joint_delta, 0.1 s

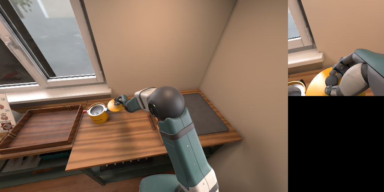R joints -36 34 106 -20 64, 586 431 183, 13 77 -63, 99 -17 0, 21, tips 15 28 124, 24 65 125, 7 63 125. Torso joints 630. Base. Head 4 42. Camera 24 179 769, 74 5 -67, 7 -100 0

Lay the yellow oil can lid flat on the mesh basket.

R451559405530499485t503518495i498491498m500493497 B500500500
